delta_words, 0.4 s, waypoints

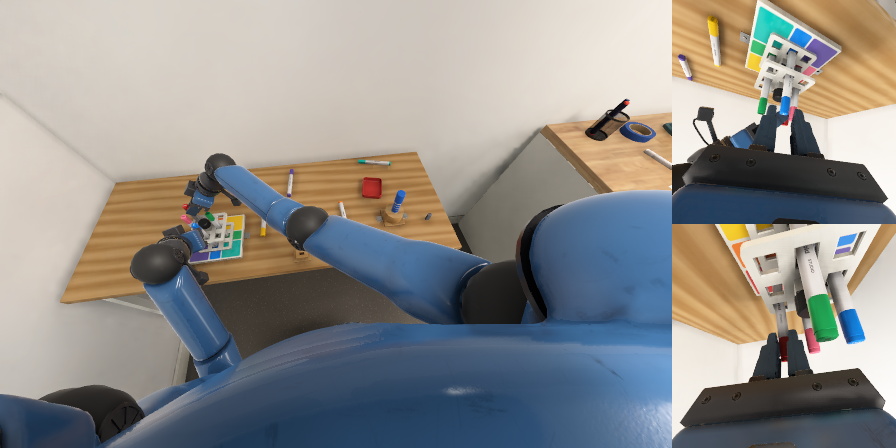R -462 595 415, -70 71 -11, 14 -1 -99, 15. L -399 554 294, -30 71 64, -90 0 -43, 23. Base. Camera 742, 0 86 52, 100 0 0

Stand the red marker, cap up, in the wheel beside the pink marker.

R down 5 tipaway 0 close 15 L right 0
